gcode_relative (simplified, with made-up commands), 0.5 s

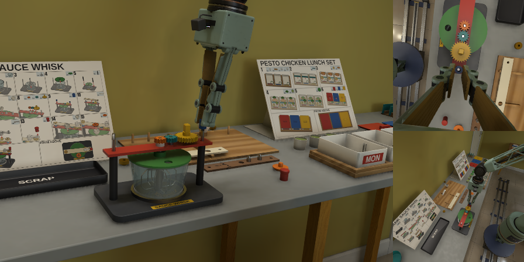R 135 -596 1053, 16 0 -99, 0 -100 0, 17. Base. Camera 651 259 1303, -48 -83 -28, -87 48 6

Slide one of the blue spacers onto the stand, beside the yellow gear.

G91 G1 X0.7 Y0.4 Z-31.8 A0.0 B0.0 C0.0 S0.0
